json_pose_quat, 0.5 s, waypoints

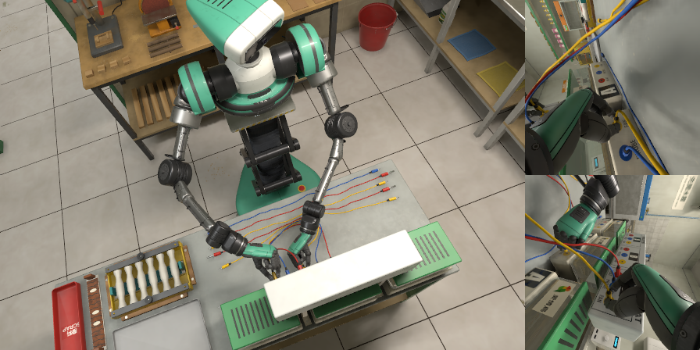R 679 -173 242, 81 5 -59, -5 100 1, 0, tips 16 36 124, 17 57 126, 7 45 63, -10 43 57, -22 42 51. L 655 -65 52, 85 1 -52, -1 100 -1, 0, tips 15 -37 124, 17 -57 126, 7 -45 63, -10 -43 57, -22 -42 52. Base. Camera 927 -148 1370, -46 4 -88, 33 94 -12
{"right": {"position": [0.679, -0.173, 0.242], "rotation": [0.452, -0.020, 0.892, 0.015], "gripper": 0.000, "thumb": [0.016, 0.036, 0.124], "index": [0.017, 0.057, 0.126], "middle": [0.007, 0.045, 0.063], "ring": [-0.010, 0.043, 0.057], "little": [-0.022, 0.042, 0.051]}, "left": {"position": [0.655, -0.065, 0.052], "rotation": [0.489, -0.008, 0.872, 0.000], "gripper": 0.000, "thumb": [0.015, -0.037, 0.124], "index": [0.017, -0.057, 0.126], "middle": [0.007, -0.045, 0.063], "ring": [-0.010, -0.043, 0.057], "little": [-0.022, -0.042, 0.052]}, "base": [0.000, 0.000, 0.000]}

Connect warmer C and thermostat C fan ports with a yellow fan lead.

{"right": {"position": [0.689, -0.173, 0.242], "thumb": [0.018, 0.061, 0.114], "index": [0.021, 0.031, 0.114], "ring": [-0.010, 0.043, 0.056], "little": [-0.021, 0.041, 0.051]}, "left": {"position": [0.665, -0.065, 0.052], "thumb": [0.018, -0.064, 0.112], "index": [0.021, -0.028, 0.112], "middle": [0.007, -0.045, 0.062], "ring": [-0.010, -0.043, 0.056], "little": [-0.021, -0.042, 0.051]}}
